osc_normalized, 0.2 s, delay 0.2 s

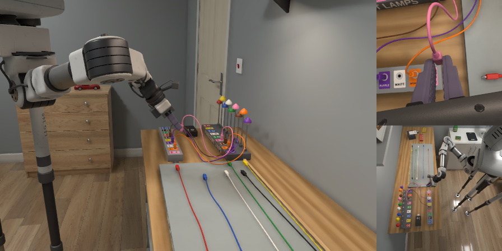R 614 260 147, 54 28 -80, 47 -88 1, 11. Base. Camera 837 -734 442, -17 95 -28, 98 19 3

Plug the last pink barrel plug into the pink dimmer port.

[-0.020, 0.019, -0.179, 0.017, -0.022, -0.007, 1.00, 0.000, 0.000, 0.000]
